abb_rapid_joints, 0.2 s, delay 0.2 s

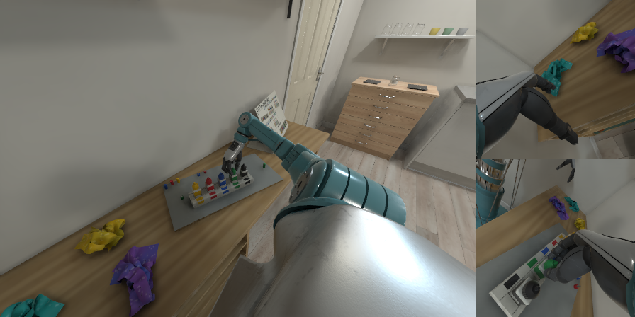R joints 23 59 7 68 90 -100 -89, 399 -526 888, 0 0 -100, 30 95 0, 19, tips 15 29 125, 24 63 126, 6 63 125. L joints 12 9 -17 144 0 -114 19, 374 179 914, -6 0 -100, -100 0 6, 96, tips 15 12 123, 21 -106 124, 4 -106 125. Torso joints 302. Base. Head -60 38. Camera 114 -75 1370, 39 -68 -61, -87 -50 0
T_ROB_R: MoveAbsJ [22.8,58.6,7.3,67.7,89.7,-100.0,-89.4], vmax, fine, tool0;
T_ROB_R: g_MoveTo 19.2;
T_ROB_R: Set_thumb [15.3,28.8,124.9];
T_ROB_R: Set_index [24.1,62.5,125.8];
T_ROB_R: Set_middle [6.2,63.4,125.5];
T_ROB_L: MoveAbsJ [12.2,9.2,-16.8,143.9,-0.3,-113.8,18.9], vmax, fine, tool0;
T_ROB_L: g_MoveTo 96.0;
T_ROB_L: Set_thumb [15.1,12.0,123.1];
T_ROB_L: Set_index [21.2,-105.7,124.2];
T_ROB_L: Set_middle [4.1,-106.2,125.3];
Set_torso [301.5];
Set_base [0.0,0.0,0.0];
Set_head [-60.1,37.9];

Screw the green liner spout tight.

T_ROB_R: MoveAbsJ [0.9,53.6,27.8,87.8,81.7,-83.0,-54.4], vmax, fine, tool0;
T_ROB_R: g_MoveTo 3.0;
T_ROB_R: Set_thumb [16.3,42.8,120.9];
T_ROB_R: Set_index [23.1,56.5,123.8];
T_ROB_R: Set_middle [6.2,57.4,123.5];
T_ROB_L: MoveAbsJ [12.1,9.2,-16.7,143.8,-0.3,-113.7,18.8], vmax, fine, tool0;
Set_base [0.0,-0.2,0.0];
